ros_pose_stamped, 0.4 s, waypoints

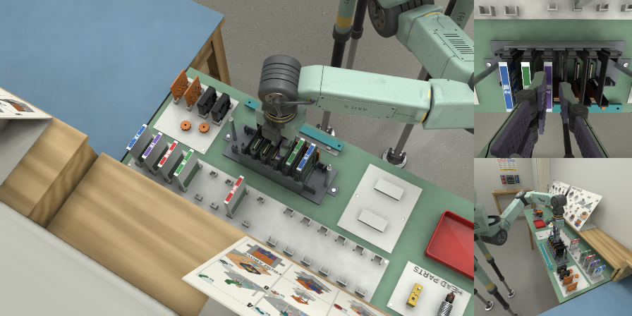R 601 -137 136, 0 0 -100, -15 -99 0, 14. Base. Camera 1029 35 1146, -33 -22 -92, -38 92 -9
pose: {position: {x: 0.6007, y: -0.1367, z: 0.1360}, orientation: {x: 0.997, y: -0.073, z: -0.002, w: 0.000}}
gripper: {position: 0.0140}
base: {forward: 0.0000, left: 0.0000, turn_left: 0.000}

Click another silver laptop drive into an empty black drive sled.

pose: {position: {x: 0.6802, y: -0.2785, z: 0.1450}, orientation: {x: 0.997, y: -0.073, z: -0.001, w: 0.000}}
gripper: {position: 0.0240}
